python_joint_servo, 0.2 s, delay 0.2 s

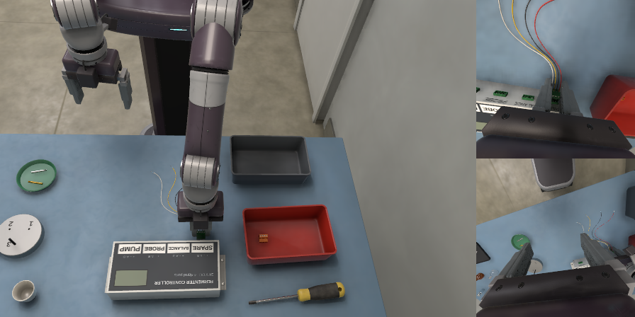R joints -22 11 30 95 0 44 22, 410 -50 234, 0 0 -100, 0 100 0, 94. L joints -1 69 9 60 -2 37 10, 602 185 36, 9 2 -100, -12 99 1, 19. Torso joints 804. Camera 962 228 868, -56 3 -83, -7 99 8
right.servo_j([-0.378, 0.199, 0.519, 1.659, -0.001, 0.764, 0.379])
right.gripper.move(0.094)
left.servo_j([-0.018, 1.197, 0.156, 1.046, -0.036, 0.649, 0.170])
left.gripper.move(0.019)
torso.move(0.804)

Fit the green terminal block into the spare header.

left.servo_j([-0.009, 1.195, 0.157, 1.048, -0.032, 0.647, 0.158])
left.gripper.move(0.000)
